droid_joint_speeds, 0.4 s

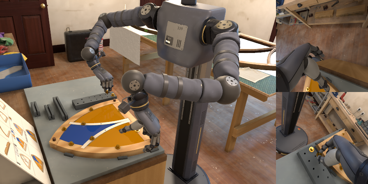R joints 42 74 -70 112 109 -61 -86, 334 -263 90, -1 3 -100, -31 95 3, 1, tips 15 35 124, 16 57 125, 7 44 69, -9 40 61, -21 40 55. L joints 67 38 -61 78 62 -115 154, 585 290 201, 18 -29 -94, 49 -80 34, 84, tips 3 26 115, 21 -73 126, 2 -74 126, -10 -40 67, -22 -39 60. Torso joints 830. Base. Camera 1041 787 761, -59 -66 -47, -76 65 3

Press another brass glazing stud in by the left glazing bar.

[0.19, -0.40, 0.03, -0.05, -0.26, 0.05, 0.68, 1.00, 0.000, 0.000, 0.000, 0.000, 0.000, 0.000, 0.000, 0.000, -0.008, 0.000, 0.000, -0.007, 0.000, 0.003, -0.005, 0.00, 0.00, 0.00, -0.01, 0.00, 0.00, 0.00, 0.13, 0.000, 0.000, 0.000, 0.000, 0.000, 0.000, 0.000, 0.000, 0.000, 0.000, 0.000, 0.000, 0.000, 0.000, 0.000, 0.000, 0.000, 0.000, 0.000]
